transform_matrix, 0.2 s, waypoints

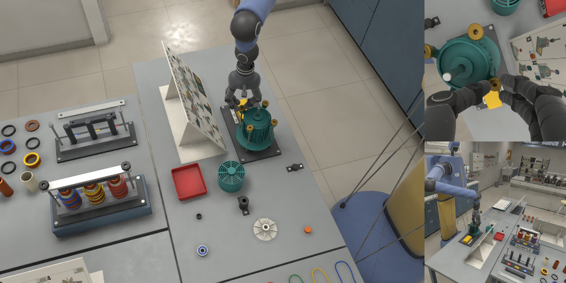R 677 -393 202, 0 1 -100, 93 -38 -1, 13, tips 0 -18 177, 15 17 178, -15 17 178. Base. Camera 1033 484 1357, -15 -54 -83, -96 27 0
matrix: 0.375 0.927 -0.004 0.677 0.927 -0.375 0.006 -0.393 0.004 -0.006 -1.000 0.202; gripper: 0.013; thumb: 0.000 -0.018 0.177; index: 0.015 0.017 0.178; middle: -0.015 0.017 0.178
base: 0.000 0.000 0.000

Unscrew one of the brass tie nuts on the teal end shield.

matrix: 0.370 0.929 -0.004 0.677 0.929 -0.370 0.000 -0.393 -0.001 -0.003 -1.000 0.202; gripper: 0.005; thumb: 0.000 -0.016 0.176; index: 0.015 0.013 0.178; middle: -0.015 0.013 0.178
